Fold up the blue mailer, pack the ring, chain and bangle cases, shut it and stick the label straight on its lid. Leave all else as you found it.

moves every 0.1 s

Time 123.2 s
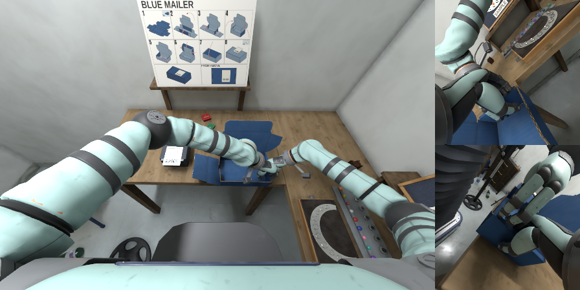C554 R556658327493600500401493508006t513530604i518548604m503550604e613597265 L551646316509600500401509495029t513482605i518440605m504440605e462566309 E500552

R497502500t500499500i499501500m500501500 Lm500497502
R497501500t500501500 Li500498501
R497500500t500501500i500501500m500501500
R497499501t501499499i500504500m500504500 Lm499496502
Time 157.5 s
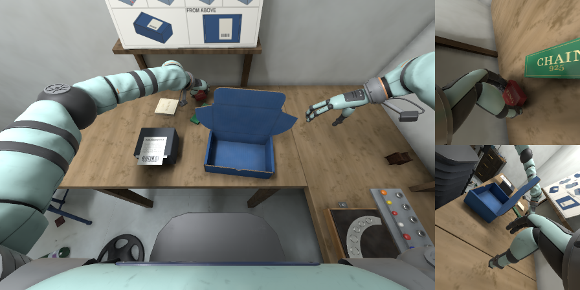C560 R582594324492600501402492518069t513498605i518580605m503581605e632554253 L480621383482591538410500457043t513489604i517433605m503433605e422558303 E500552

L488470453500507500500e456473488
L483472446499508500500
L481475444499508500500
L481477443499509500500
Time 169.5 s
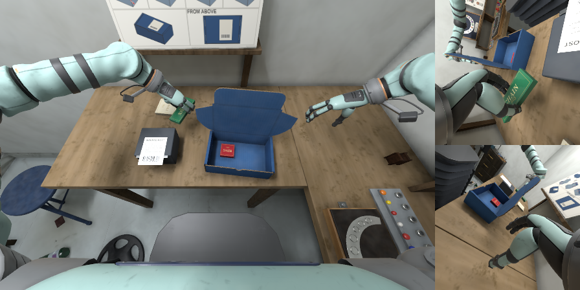C560 R582595325492600501402492518069t513498605i518580605m503581605e632555254 L470599341514594532409499542034t513485604i517439605m503439605e392545289 E500552

L492486447499495500500
L500498442499495500500
L507503441498495500500
L513503445498494500500
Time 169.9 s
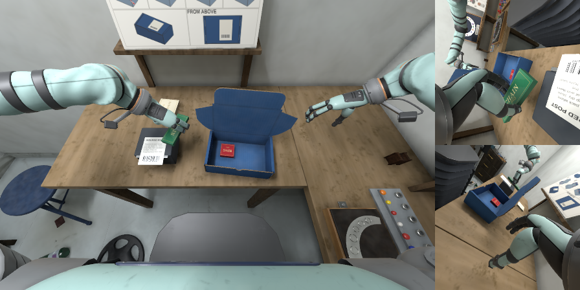C560 R582595325492600501402492518069t513498605i518580605m503581605e632555254 L469597317511594533406499534034t513485604i517439605m503439605e382539277 E500552

L530503461499494499500
L547504478499495499500t501473492m500509498
L556505489499495500500
L559504495500495500500
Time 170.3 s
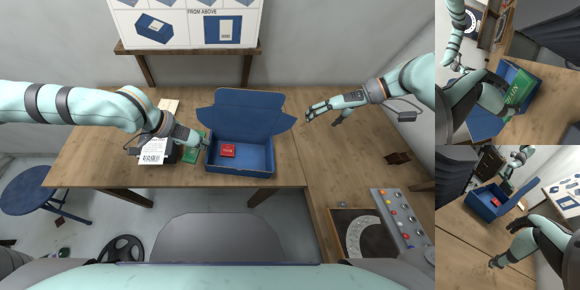C560 R582595325492600501402492518069t513498605i518580605m503581605e632555254 L487599306508594533403499525034t512485604i517439605m503438605e392541289 E500552

L559503496500495499500
L558503495501494499500
L558503495501494499500
L556502496500495499500
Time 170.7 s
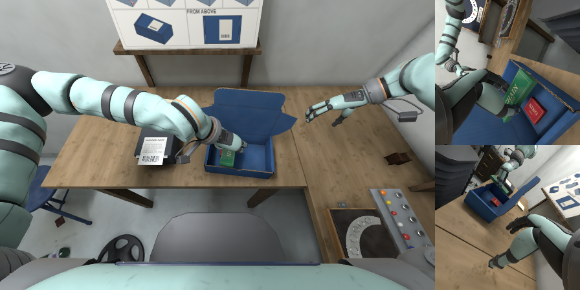C560 R582595325492600501402492518069t513498605i518580605m503581605e632555254 L513601304505594533401500517034t512485604i517439605m503438605e416548303 E500552

L545502497501496500500
L532502498501497500500
L516500498
L504498499
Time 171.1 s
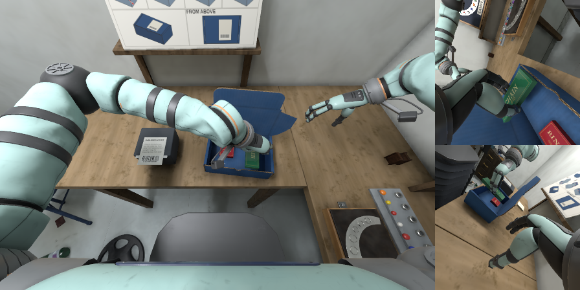C560 R582595325492600501402492518069t513498605i518580605m503581605e631555254 L527603303503594534401499512034t512485604i517439605m503438605e432551307 E500552

L499498499
hold
L499500500
L500503504
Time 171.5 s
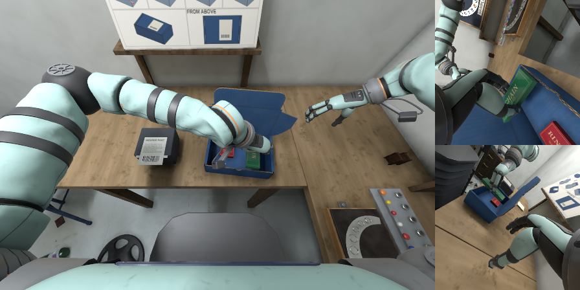C560 R582595325492600501402492518069t513498605i518580605m503581605e632555254 L528603304504594534401499513034t512485604i517439605m503438605e432551307 E500552

L500508508
L500517508
L499524506
L499527503
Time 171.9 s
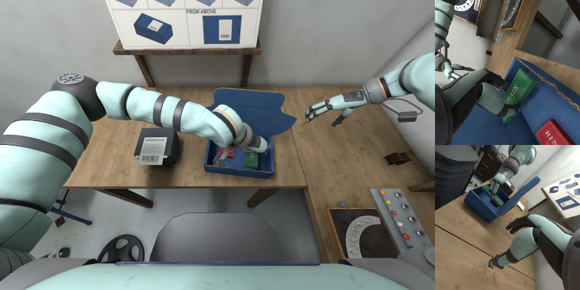C560 R582595325492600501402492518069t513498605i518580605m503581605e632555254 L528610307504594534401499513034t512485604i517439605m503438605e432556306 E500552

L499527501
L499522500
L499516500
L499511499
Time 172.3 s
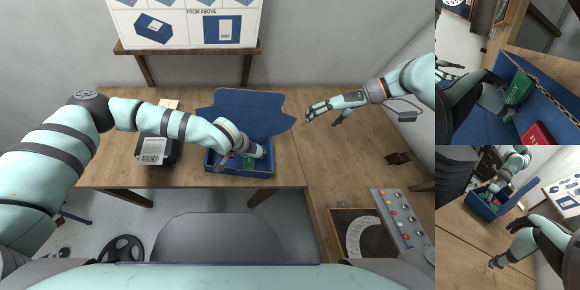C560 R582595325492600501402492518069t513498605i518580605m503581605e632555254 L528621308504594534401499513034t512485604i517439605m503438605e432564305 E500552

L499507498
L499505499
L499504499t502479495i500514497m500508498
L499502499t500493499i500505499m500503499
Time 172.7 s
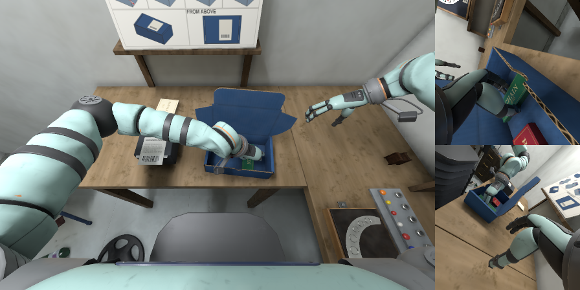C560 R582595325492600501402492518069t513498605i518580605m503581605e632555254 L528624308504594534401499513034t512485604i517439605m503438606e432567304 E500552

Lt500501500i500499500m500499500
Lt500501500i500499500
Lt500501500i500498500m500498500
Lt500502500i500498500m500497500
Lt500505500i500494500m500494500
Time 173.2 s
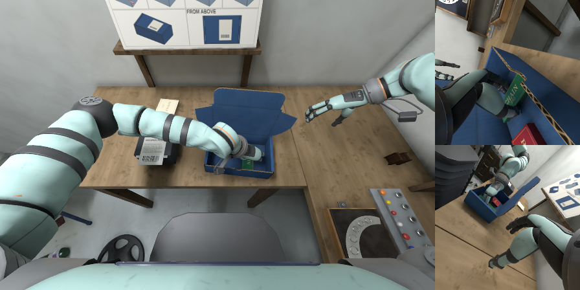C560 R582595325492600501402492518069t513498605i518580605m503581605e632555254 L528625308504594534401499513040t512488604i517436605m503436606e432567304 E500552

Li500494500
Lt501502500i500496500
hold
Lm501499500
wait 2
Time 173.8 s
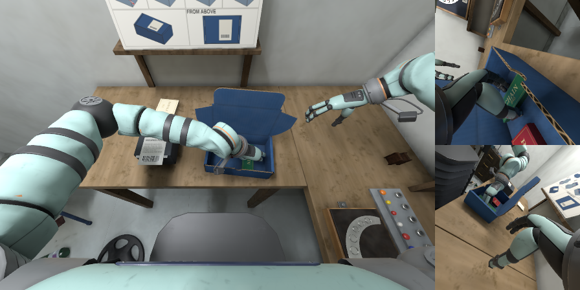C560 R582595325492600501402492518069t513498605i518580605m503581605e632555254 L528625308504594534401499513048t513492604i518431605m504430606e432567304 E500552

Li501500500
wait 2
L499485499t500505500i500494500m500495500
L499470499t500511500i500488500m500489500
L498456496t500515500i500484500m500484500
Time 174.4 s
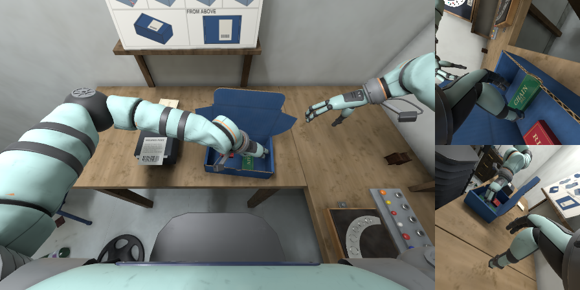C560 R582595325492600501402492518069t513498605i518580605m503581605e632555254 L528616308504594534401500513063t513498605i518422606m504423606e432563305 E500552

L492447495t500517497i500483497m500483498
L473458501t500517494i500484494m500482495
L452475509t500514493i500488493m500486494
L441487513i500491494
